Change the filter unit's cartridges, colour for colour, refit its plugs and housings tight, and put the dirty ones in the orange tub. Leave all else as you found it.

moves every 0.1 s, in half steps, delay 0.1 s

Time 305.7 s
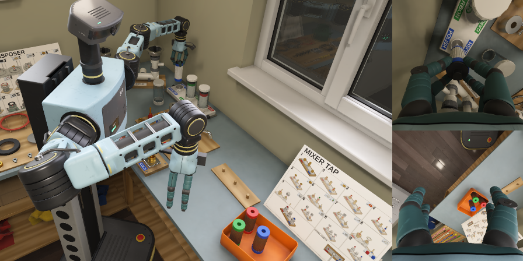C538 R507660396500600500517500599112t519434631i519566631m481566631r481434631e441620358 L495710664500600500454500411017t519516630i519484630m481483630r481517630e450650603

Li502528484m502531483r502470483
Li502528484m502531483r502470483
Li502528484m502531483r502470483
Li502528484m502531483r502470483
L497496496i502528484m502531483r502470483
Li502528484m502531483r502470483
Li502528484m502531483r502470483
Li502528484m502531483r502470483
Li502528484m502531483r502470483
Li502528484m502531483r502470483
Li502528485m502531483r502470483
L500502498i502528485m502531483r502470483
L502514498i502528485m502531483r502470483
L505530495i502528484m502531483r502470483
L509546494i502528484m502531483r502470483
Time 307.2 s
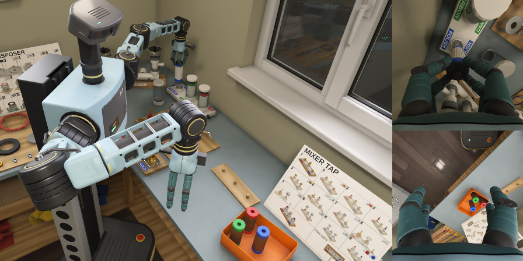C538 R507660396500600500517500599112t519434631i519566631m481566631r481434631e441620358 L495711664500600500455500411017t519516630i519484630m481483630r481517630e450650603

L511550494i502528485m502531483r502470483
L508546497i502528485m502531483r502470483
L504538497i502528485m502531483r502470483
L500530498i502528485m502531483r502470483
L498522498i502528485m502531483r502470483
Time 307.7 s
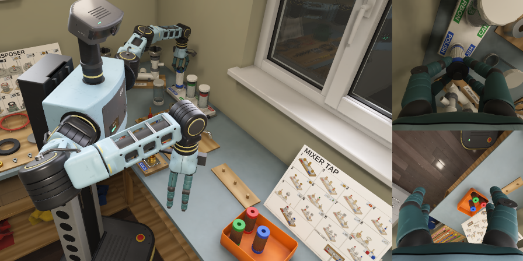C538 R507660396500600500517500599112t519434631i519566631m481566631r481434631e441620358 L497720664500600500454500411017t519516630i519484630m481483630r481517630e453651602

Li502528485m502531483r502470483
Li502528485m502531483r502470483
Li502528485m502531483r502470483
Li502528485m502531483r502470483
Li502528485m502531483r502470483
Li502528485m502531483r502470483
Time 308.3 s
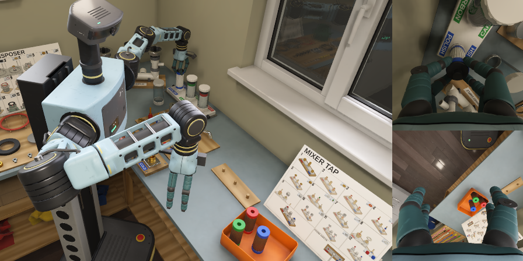C538 R507660396500600500517500599112t519434631i519566631m481566631r481434631e442620358 L497723664500600500455500411017t519516630i519484630m481483630r481517630e454652602

L498504498i502528485m502531483r502470483
L498510498i502528485m502531483r502470483
L498518498i502528485m502531483r502470483
L498522498i502528485m502531483r502470483
L498524498i502528485m502531483r502470483
L498526500i502528485m502531483r502470483
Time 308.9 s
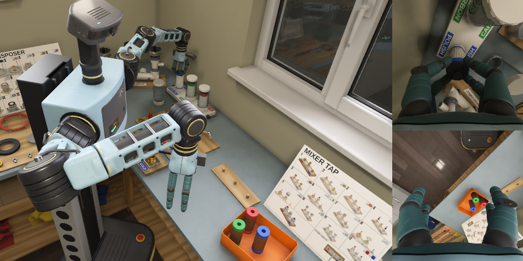C538 R506660396500600500517500599112t519434631i519566631m481566631r481434631e442620358 L497724663500600500455500411017t519516630i519484630m481483630r481517630e455652602

L498522500i502528485m502531483r502470483
Li502528485m502531483r502470483
Lt500482491i500529484m500530484r500471484
L498516500
hold
hold
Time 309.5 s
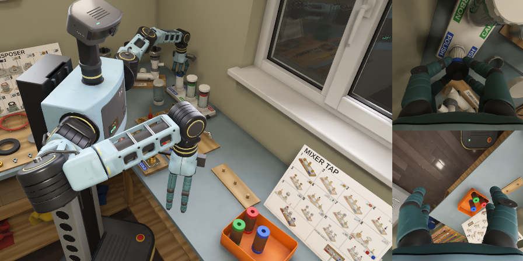C538 R506661395500600500517500599112t519434631i519566631m481566631r481434631e442620358 L497726663501600501455501411016t519516629i519484630m481482630r481517630e456653602

L498508498
L498500498t499487494i500522489m500523489r500477489
L498498498t500495498i500508497m500508497r500492497
L498496498t500501500i500499500m500499500r500501500
L498496498t500503500i500497500m500497500r500503500
L498492498t500505500i500496500m500495500r500504500
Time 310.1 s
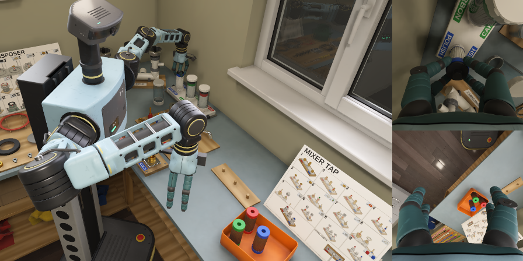C538 R507660396500600500517500599112t519434631i519566631m481566631r481434631e442620358 L497726664500600500454500411019t520517629i519482630m481481630r481518630e455653602

L498478498t499509501i500491500m500492500r500508500
L498458498t499510502i500489501m500491501r500510501
L495428495500496500500t499517502i500481501m500484501r500518501e472492505
L490402490500490500500i500486501r500514501e458490503
L469392471500464500500
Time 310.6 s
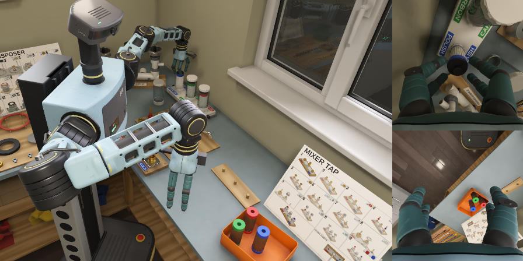C538 R507660396500600500517500599112t519434631i519566631m481566631r481434631e441620358 L497721663500600500455500411044t519530631i519470631m481470631r481529631e453652602

L445398449500436500500
L418426425500406500500i500499500
L401458407500386500500
L393488396500374500500
L395514394498374500500
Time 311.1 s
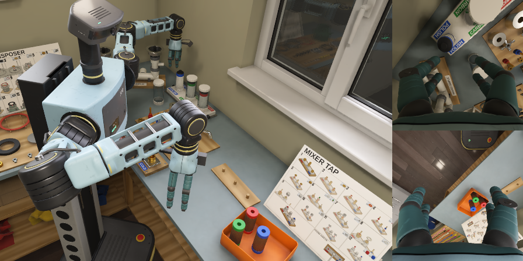C538 R507660396500600500517500599112t519434631i519566631m481566631r481434631e441620358 L487704654500600501496501400061t518538631i519461631m481461631r481539631e431648601

L411546408498390500500e388506448
L431572427496414499500
L455580451496444499500
L475570472496468499500
L488546488
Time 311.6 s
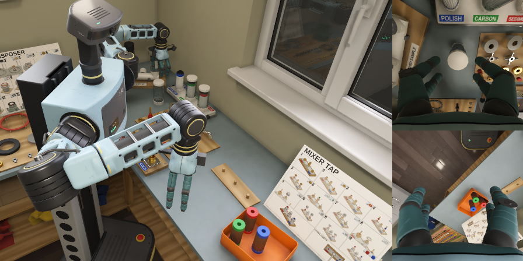C538 R506660396500600500517500599112t519434631i519566631m481566631r481434631e442620358 L471711639500600501558501418061t518539631i519461631m481461631r481539631e410649592

hold
hold
hold
hold
L498510498
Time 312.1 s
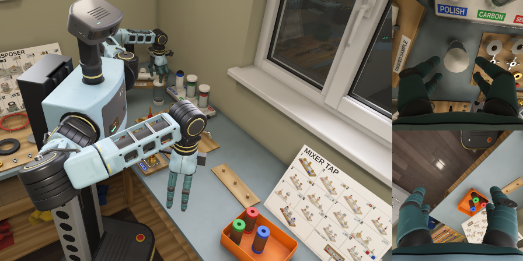C538 R506660396500600500517500599112t519434631i519566631m481566631r481434631e442620358 L469718636500600500565500424061t518539631i519461631m481461631r481539631e409650591

L496522501
L496532501
L496536501t500494500i500506500m500506500r500494500
L498536498t500488500i500512500m500512500r500488500
L498532498t500488500i500512500m500512500r500488500
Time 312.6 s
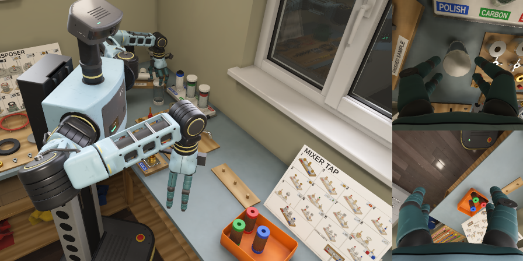C538 R506660396500600500517500599112t519434631i519566631m481566631r481434631e442620358 L469723637500600500565500424057t518536631i519463631m481463631r481537631e409651592

L498522498t500490500i500511500m500512500r500488500
Lt500495498i500510498m500508498r500493498
L498512498500500502500t500486496i500524493m500522494r500481494
Lt500478492i500537486m500534487r500469488
Lt500477493i500536486m500534487r500469488
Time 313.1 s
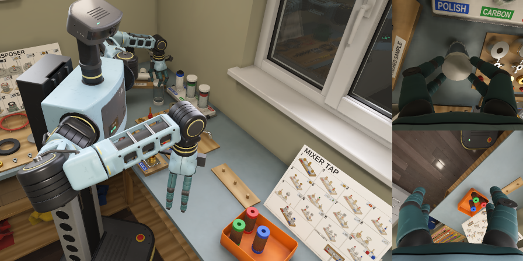C538 R506660396500600500517500599112t519434631i519566631m481566631r481434631e442620358 L469725636500600500565500424045t519529631i519469631m481470631r481528631e410652592

hold
L498506500
L498494500t499479493
L498478500
L498444502
L498410500e488482492
L498378498
